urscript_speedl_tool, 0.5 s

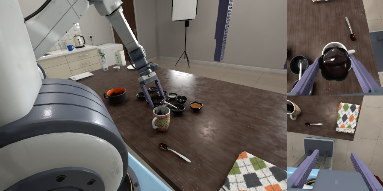R 160 64 217, 0 100 0, 70 0 -72, 80. L 32 343 565, 31 88 -36, -75 0 -66, 70. Camera 492, -5 47 88, 99 10 0

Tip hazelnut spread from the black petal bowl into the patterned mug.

speedl(in_tool([0.000, 0.000, 0.000, 0.00, 0.00, 0.00]), a=5) # right
rq_move(0) # right
speedl(in_tool([0.001, -0.001, -0.001, 0.01, -0.15, 0.00]), a=5) # left
rq_move(64) # left
